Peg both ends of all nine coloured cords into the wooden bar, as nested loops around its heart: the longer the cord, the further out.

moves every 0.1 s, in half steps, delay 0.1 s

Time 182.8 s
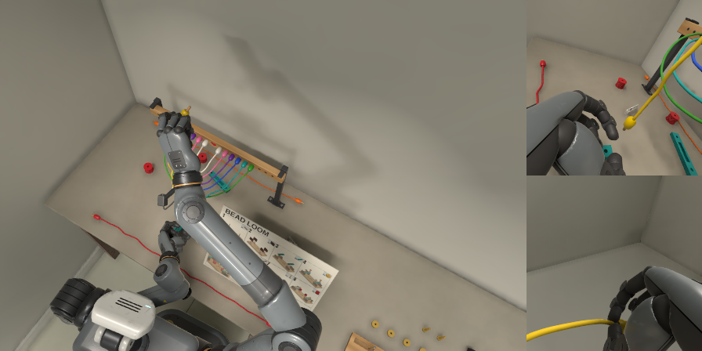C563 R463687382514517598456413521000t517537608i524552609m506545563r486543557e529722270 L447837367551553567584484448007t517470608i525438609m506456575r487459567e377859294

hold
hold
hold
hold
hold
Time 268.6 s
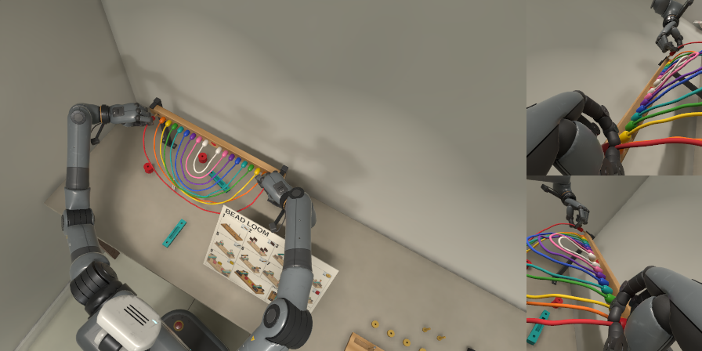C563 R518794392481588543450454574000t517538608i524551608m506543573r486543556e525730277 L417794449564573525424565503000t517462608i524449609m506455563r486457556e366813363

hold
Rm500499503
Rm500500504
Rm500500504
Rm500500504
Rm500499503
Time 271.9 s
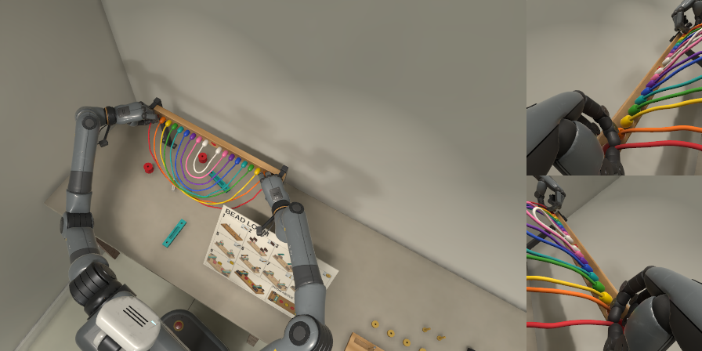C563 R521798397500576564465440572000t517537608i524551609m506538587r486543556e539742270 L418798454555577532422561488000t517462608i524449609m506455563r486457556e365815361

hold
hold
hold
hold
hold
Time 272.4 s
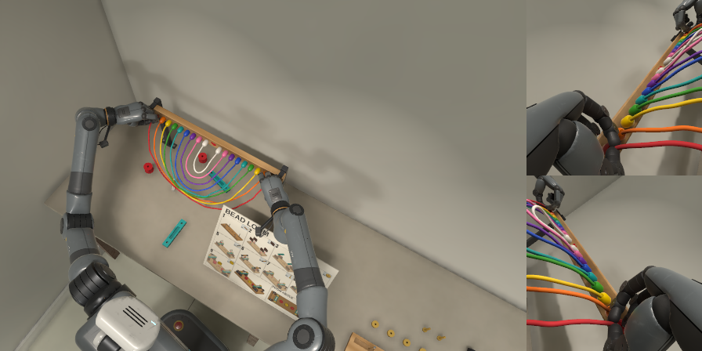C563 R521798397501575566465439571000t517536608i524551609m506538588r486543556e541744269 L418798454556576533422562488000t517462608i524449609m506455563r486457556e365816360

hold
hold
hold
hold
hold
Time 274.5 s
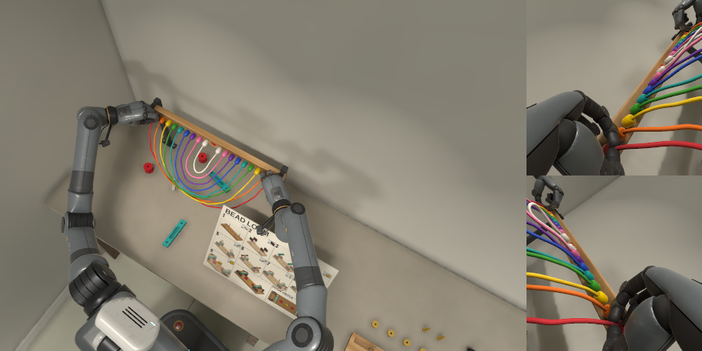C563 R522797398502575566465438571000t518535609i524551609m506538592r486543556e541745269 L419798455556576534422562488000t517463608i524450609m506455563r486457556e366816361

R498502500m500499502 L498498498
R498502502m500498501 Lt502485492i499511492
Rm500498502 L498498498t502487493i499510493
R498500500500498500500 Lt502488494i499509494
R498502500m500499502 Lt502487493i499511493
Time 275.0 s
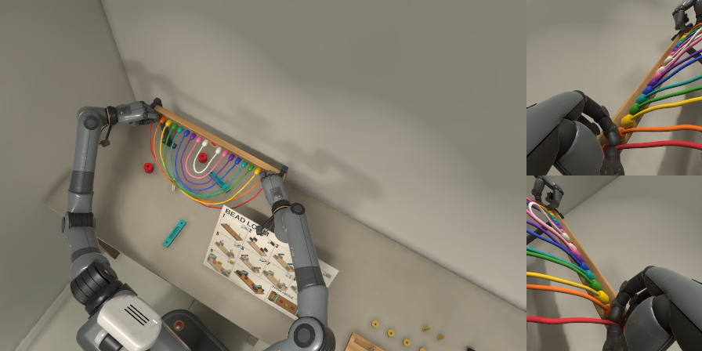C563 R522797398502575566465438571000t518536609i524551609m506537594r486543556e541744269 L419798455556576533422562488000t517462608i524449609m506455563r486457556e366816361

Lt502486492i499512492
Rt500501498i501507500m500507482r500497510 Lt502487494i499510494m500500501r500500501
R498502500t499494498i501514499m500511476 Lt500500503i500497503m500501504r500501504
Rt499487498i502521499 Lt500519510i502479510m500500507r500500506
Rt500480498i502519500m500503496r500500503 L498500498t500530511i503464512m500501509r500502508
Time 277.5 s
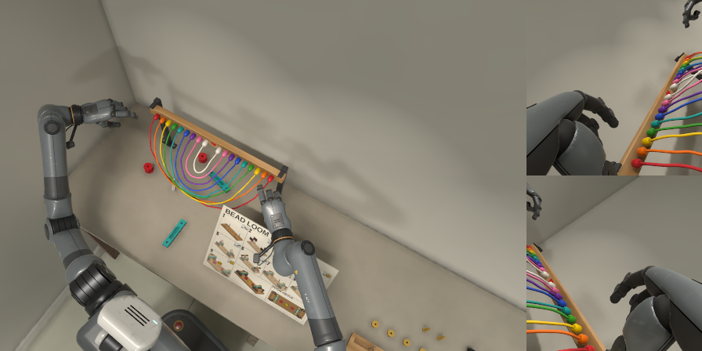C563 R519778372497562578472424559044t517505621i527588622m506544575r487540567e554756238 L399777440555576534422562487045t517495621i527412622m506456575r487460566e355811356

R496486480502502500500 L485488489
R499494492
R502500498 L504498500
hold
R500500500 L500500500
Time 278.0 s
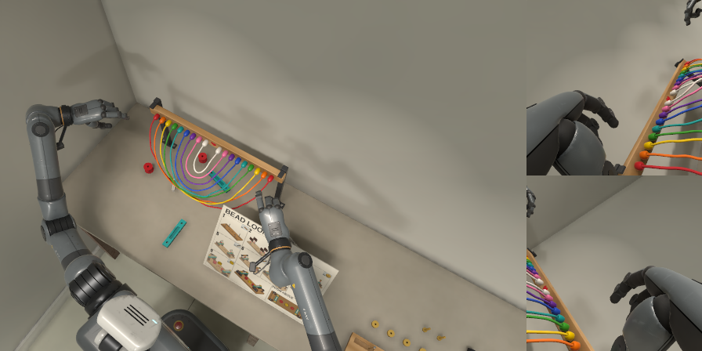C563 R518775366499560580473423558044t517505621i527588622m506544575r487540567e554757232 L395774437555577534422561487045t517495621i527412622m506456575r487460566e354810355

hold
hold
R500498500
L498500500
L498500500
hold
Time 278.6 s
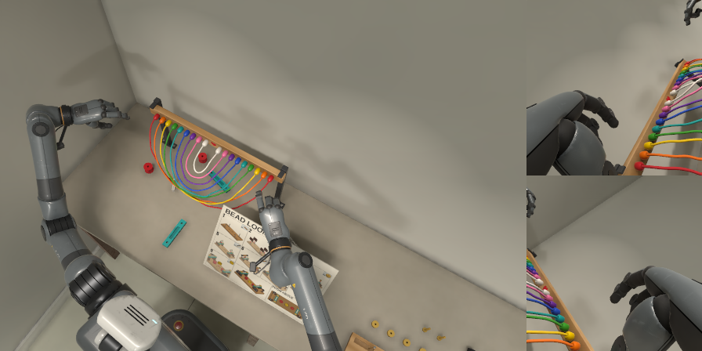C563 R518774366499560580473423558044t517505621i527588622m506544575r487540567e554757232 L395774437555577534422562487045t517495621i527412622m506456575r487460566e354810355

hold
hold
R498500500
hold
L498500500
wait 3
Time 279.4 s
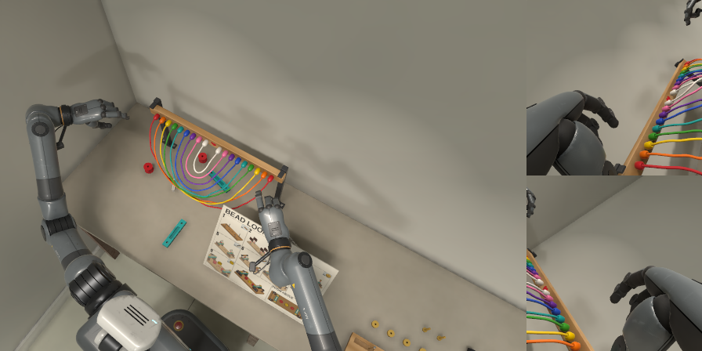C563 R518774366499560580473423558044t517505621i527588622m506544575r487540567e554757232 L395774437555577534422562487045t517495621i527412622m506456575r487460566e354810355

hold
hold
hold
hold
hold
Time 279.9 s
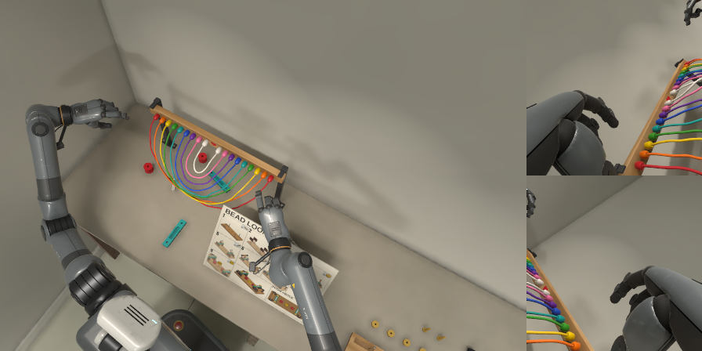C563 R518774366499560580473423558044t517505621i527588622m506544575r487540567e554757232 L395774437555577534422562487045t517495621i527412622m506456575r487460566e354810355

hold
hold
hold
hold
hold
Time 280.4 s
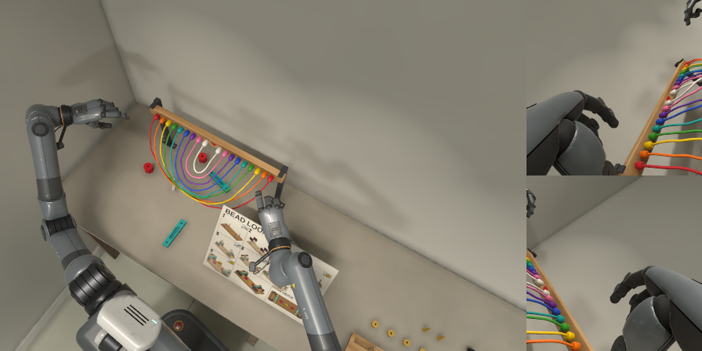C563 R518774366499560580473423558044t517505621i527588622m506544575r487540567e554757232 L395774437555577534422562487045t517495621i527412622m506456575r487460566e354810355

done
